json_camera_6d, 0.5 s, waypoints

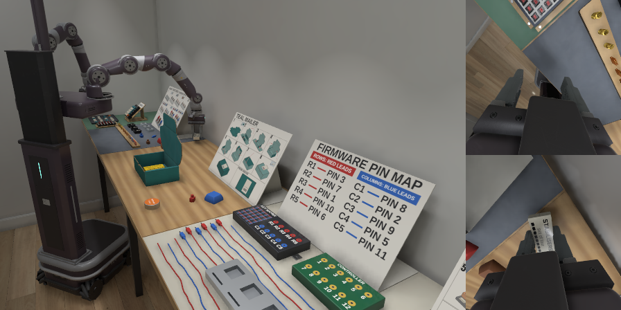R -211 -117 1967, -1 94 35, 100 1 -1, 35. L -902 -293 2137, -2 94 34, 93 14 -33, 71. Base. Camera 1396, 1 -94 -34
{"right": {"position": [-0.211, -0.117, 1.967], "rotation": [0.015, -0.346, 0.938, 1.000, 0.010, -0.012], "gripper": 0.035}, "left": {"position": [-0.902, -0.293, 2.137], "rotation": [0.357, -0.308, 0.882, 0.934, 0.136, -0.331], "gripper": 0.071}, "base": [0.000, 0.000, 0.000]}

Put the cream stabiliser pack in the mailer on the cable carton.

{"right": {"position": [-0.262, -0.215, 1.946], "rotation": [0.068, -0.341, 0.938, 0.998, 0.033, -0.061], "gripper": 0.031}, "left": {"position": [-0.902, -0.293, 2.136], "rotation": [0.357, -0.308, 0.882, 0.934, 0.134, -0.332], "gripper": 0.071}, "base": [0.000, 0.000, 0.000]}
